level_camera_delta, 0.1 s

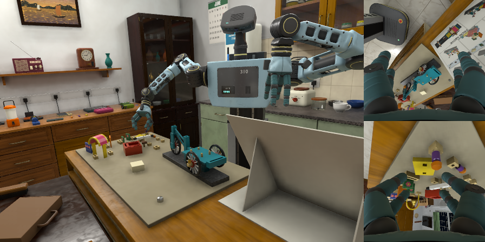R -258 336 1317, -16 78 -61, 97 2 -23, 58, tips 18 -37 131, 19 37 131, -19 37 131, -19 -37 131. L 301 123 764, -8 100 1, -18 0 -98, 112, tips 19 66 131, 19 -66 131, -19 -66 131, -19 66 131. Base. Camera 404, -1 23 97, 100 6 0

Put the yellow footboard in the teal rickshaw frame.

R500501500498503498501t500499500i500500500m500501500r500500500 L500500500t500500500i500500500m500500500r500500500 B500500500
